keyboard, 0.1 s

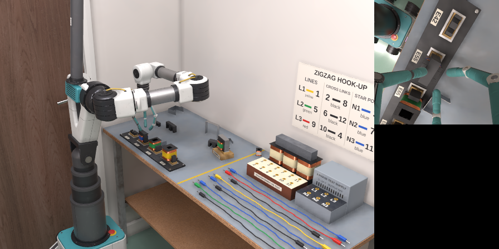R -210 948 2030, 1 100 -1, 82 0 57, 39, tips 0 -26 200, 21 14 199, -23 13 199. Base. Camera 1837, 0 42 91, 100 0 0

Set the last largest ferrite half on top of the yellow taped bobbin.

> d12 r1 w14 z5 thumb 0 0 -1 middle 0 -1 -1
